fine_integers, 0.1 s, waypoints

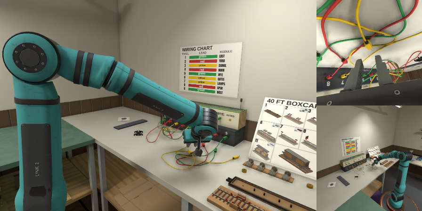R 476 -420 59, 67 23 -70, -32 95 0, 25. Camera -335 -447 417, 95 22 -21, 22 -97 0
47594,-41986,5870,-3898,23236,1562,2474

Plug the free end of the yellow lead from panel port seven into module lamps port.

47596,-42026,5833,-3840,23261,1560,2474
